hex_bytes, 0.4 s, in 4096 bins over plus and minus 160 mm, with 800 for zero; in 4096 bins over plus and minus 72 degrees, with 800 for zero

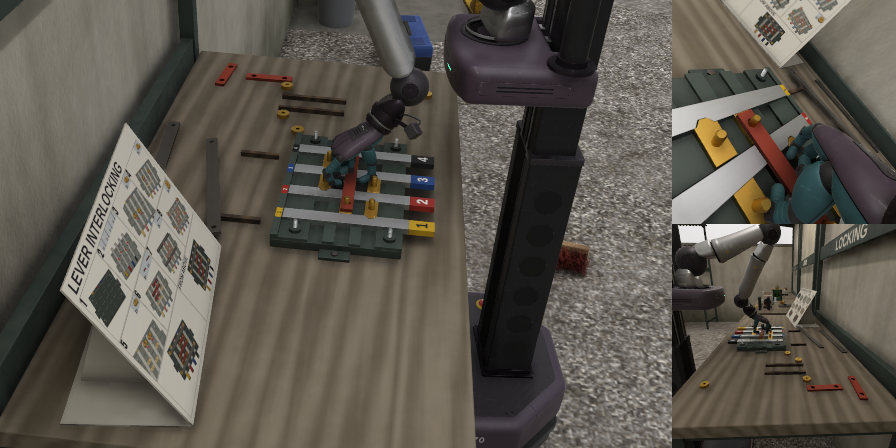R 76 921 1357, -1 100 1, -95 -1 -31, 22, tips 19 21 107, 17 72 108, 6 44 66, -10 41 59, -22 41 53. Base. Camera 951, 3 60 80, 100 -5 0

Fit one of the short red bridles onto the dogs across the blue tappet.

7B180A6C880480C828C917F680C7F980080080080080184A8027EC8418057F383E8017FE802
